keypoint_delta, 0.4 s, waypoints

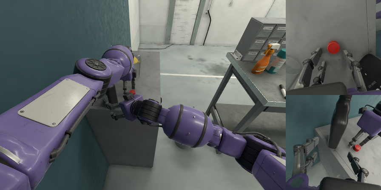R -112 491 448, -55 54 64, 76 0 66, 103. L -95 559 630, 0 100 0, -18 0 -98, 67. Camera 1484, 0 69 72, 100 0 0

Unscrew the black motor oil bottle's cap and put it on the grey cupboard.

R500500500 L501476500
